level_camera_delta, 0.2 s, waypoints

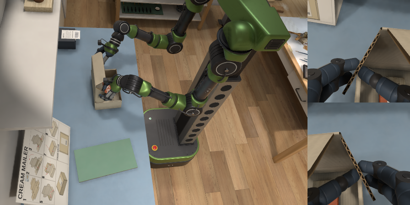R -135 1149 970, -61 78 -13, -22 0 98, 1, tips 0 -7 141, 12 7 143, -12 14 145. L -83 1150 741, -61 78 -13, -21 0 98, 1, tips 0 7 142, 12 -7 143, -12 -15 145. Base. Camera 1313, 14 84 53, 99 -17 0

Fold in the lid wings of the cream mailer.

R505501492500500500499t500503499i500495498m500489496 L501500509501501501499t500496498i500503500m500512496 B500500500
